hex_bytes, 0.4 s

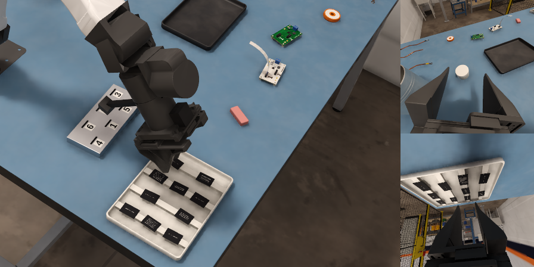R 69 846 639, 53 81 -26, 44 -1 90, 33. L 188 812 1334, 61 45 -66, -79 29 -54, 75. Camera 919, 11 76 64, 99 -15 0

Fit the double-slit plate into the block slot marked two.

86A7EA9F07FC8227EB8EE800800800800800800000
